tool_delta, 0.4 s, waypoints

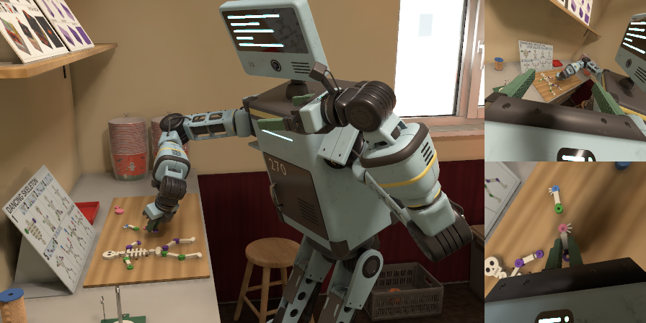R -321 660 1552, -45 81 39, 65 -1 76, 13. L 79 174 1000, -70 16 70, 65 -27 71, 110. Base. Camera 1528, 0 27 96, 100 2 0

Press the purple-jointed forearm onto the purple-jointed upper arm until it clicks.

R496494500500500501488 L500500500
